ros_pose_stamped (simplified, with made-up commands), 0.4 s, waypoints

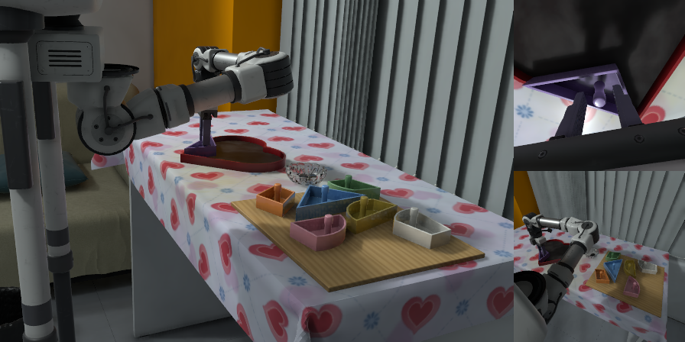R 491 428 52, -2 0 -100, 3 -100 0, 38. Base. Camera 284 -1081 456, 22 92 -31, 97 -22 4
pose: {position: {x: 0.4914, y: 0.4282, z: 0.0521}, orientation: {x: -1.000, y: -0.017, z: 0.008, w: 0.001}}
gripper: {position: 0.0375}
base: {forward: 0.0000, left: 0.0000, turn_left: 0.000}

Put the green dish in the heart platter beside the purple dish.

pose: {position: {x: 0.4947, y: 0.4236, z: 0.0873}, orientation: {x: -1.000, y: -0.015, z: 0.008, w: 0.001}}
